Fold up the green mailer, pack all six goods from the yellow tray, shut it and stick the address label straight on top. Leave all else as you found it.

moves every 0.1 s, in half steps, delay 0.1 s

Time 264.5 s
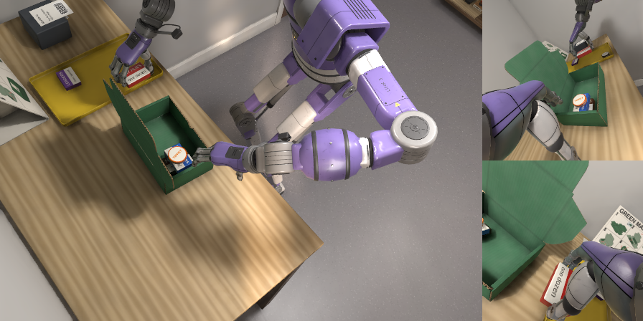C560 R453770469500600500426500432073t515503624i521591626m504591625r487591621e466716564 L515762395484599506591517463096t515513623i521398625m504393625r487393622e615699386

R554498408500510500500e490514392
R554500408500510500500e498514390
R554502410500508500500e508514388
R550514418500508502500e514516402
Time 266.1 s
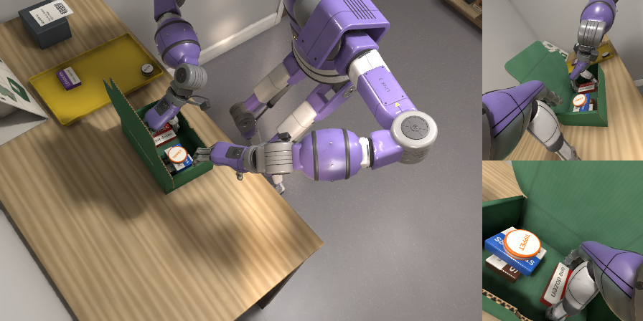C560 R473795436500600500419500442077t515501624i521593626m504593625r487592621e471733522 L515762395484599506591517463096t515513623i521398625m504393625r487393622e615699386

Rt500494500i500504500m500506500r500506500
Ri500505500
Ri500503500m500503500
Ri500500499
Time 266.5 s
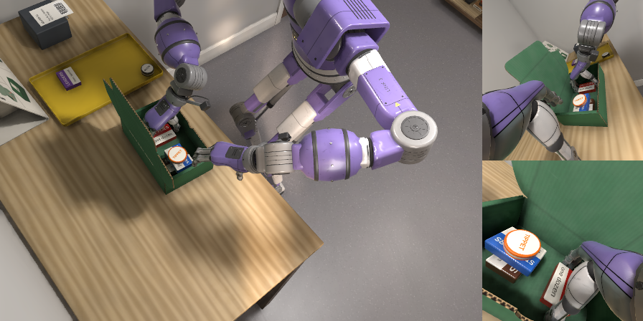C560 R473795436500600500419500442088t515495624i521599626m504598625r487598621e471733522 L515762395484599506591517463096t515513623i521398625m504393625r487393622e615699386

R500492500
R500454500
R500412500i500501500e484456500
R500394500e482442498
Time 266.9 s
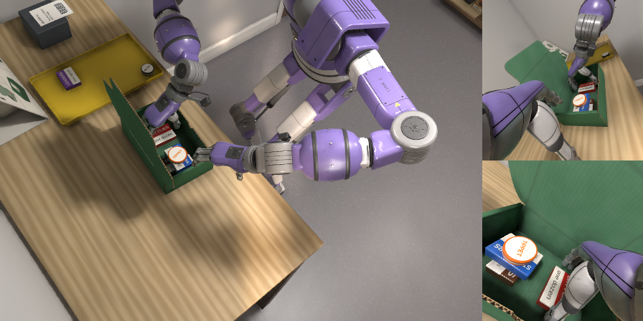C560 R473788436500600499419500442088t515495624i521598625m504598625r487599621e470732522 L515762395484599506591517463096t515513623i521398625m504393625r487393622e615699386

R496400506t500504500i500496500m500497500r500496500e482446506
R476436540t500509500i500490500m500492500r500494500e480466542
R456476578t500502500i500499500m500499500e478482582
R446496594t500508501i500497501m500497500r500494500e484490602
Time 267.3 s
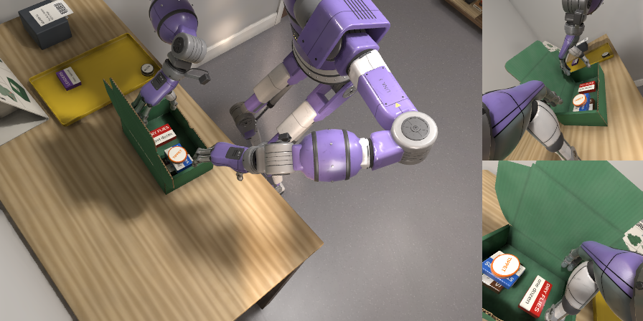C560 R470771441500600499419499442077t515501624i521592625m504593625r487594621e466721526 L515762395484598506591517463096t515513623i521398625m504393625r487393622e615699386

R444498596t500504500i500496500m500496500e492492606
R440500590i500496500m500495500r500496500e498486604
R436504580t500502500i500498500m500495500
R422506566t500503500i500499500m500499500
